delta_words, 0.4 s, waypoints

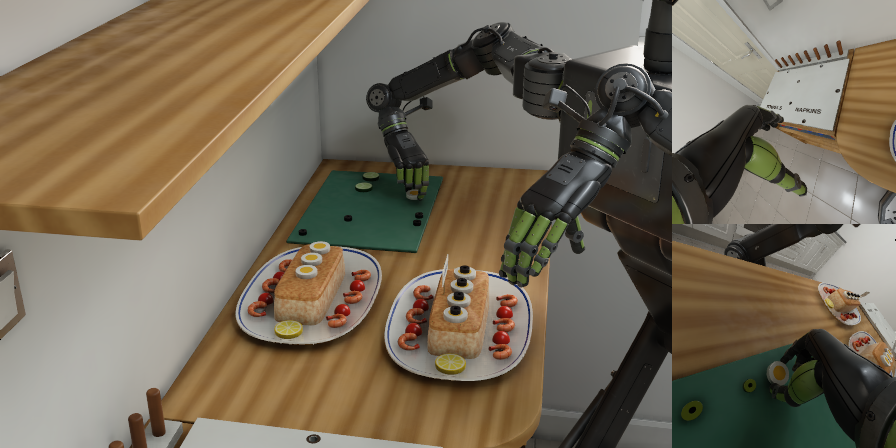R 148 826 1900, 1 100 0, 45 0 -90, 22, tips 15 19 124, 15 70 126, 7 44 72, -10 40 64, -22 40 58. L 243 540 1018, 0 100 0, 85 0 53, 96, tips 15 12 123, 21 -106 124, 4 -106 125, -13 -107 122, -28 -104 102. Base. Camera 858, -2 43 90, 100 4 0

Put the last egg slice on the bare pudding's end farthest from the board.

R left 25 up 46 near 53 tipaway 0 close 15t500503500i501496499m500500500r500500500l500500500 L right 1 B500500500
